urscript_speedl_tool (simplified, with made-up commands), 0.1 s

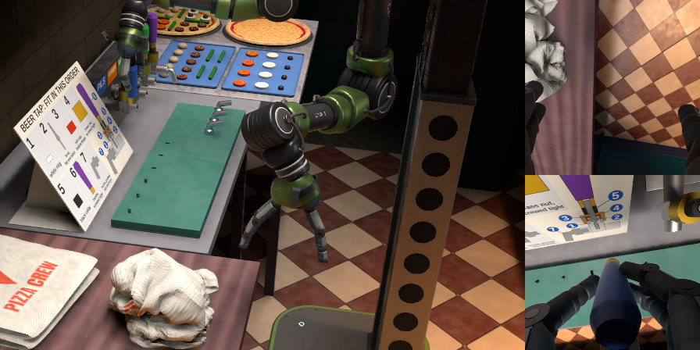R -288 793 1817, -1 100 2, 21 -2 98, 17, tips 0 -18 145, 12 15 147, -12 16 146. L 89 827 1179, -12 98 -15, 99 10 -13, 126, tips 0 75 145, 12 -74 147, -12 -74 147. Base. Camera 994, 3 50 87, 100 -6 0

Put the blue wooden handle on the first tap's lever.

right: speedl(in_tool([0.087, 0.192, -0.053, -0.02, 0.01, -0.26]), a=5)
right: rq_move(252)
right: set_thumb([0.000, 0.000, 0.000])
right: set_index([0.000, 0.000, 0.000])
right: set_middle([0.000, 0.000, 0.000])
left: speedl(in_tool([0.003, -0.001, -0.002, 0.00, 0.00, 0.00]), a=5)
left: rq_move(0)
left: set_thumb([0.000, 0.000, 0.000])
left: set_index([0.000, 0.000, 0.000])
left: set_middle([0.000, 0.000, 0.000])
set_base([0.000, 0.000, 0.00])
